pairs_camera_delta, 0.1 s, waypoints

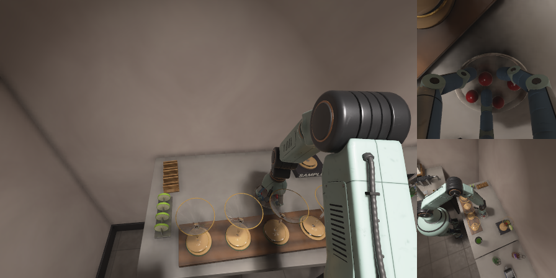R 258 254 810, 0 75 66, -45 -59 67, 33, tips 0 -24 147, 22 12 147, -21 12 146. Base. Camera 751, 0 -75 -66

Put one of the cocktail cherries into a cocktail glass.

position x=+0 y=+3 z=+3 rotation rx=+0.1 ry=+0.1 rz=+0.0 grip=-1 index index_x=+0 index_y=+0 index_z=+0 middle middle_x=+1 middle_y=-1 middle_z=+0 | base forward=+0 left=+0 turn_left=+0.0
